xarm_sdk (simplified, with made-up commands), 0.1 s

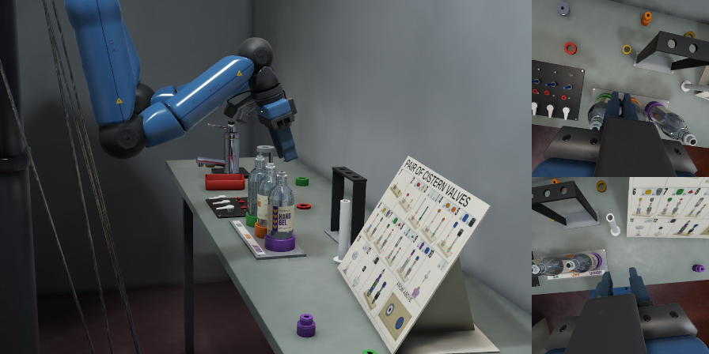R 487 -170 1091, 33 2 -94, 7 -100 0, 32. L 577 128 1035, 34 0 -94, 0 -100 0, 9. Base. Camera 49 -1604 1383, 26 94 -23, 97 -26 2
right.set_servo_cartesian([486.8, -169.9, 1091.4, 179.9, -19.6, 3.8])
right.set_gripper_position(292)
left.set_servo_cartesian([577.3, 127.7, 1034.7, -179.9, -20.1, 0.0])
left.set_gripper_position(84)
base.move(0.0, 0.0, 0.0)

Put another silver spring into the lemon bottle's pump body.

right.set_servo_cartesian([486.7, -169.8, 1091.5, 179.9, -19.6, 3.8])
left.set_servo_cartesian([548.0, 95.2, 1056.4, -180.0, -19.9, 0.0])
left.set_gripper_position(3)
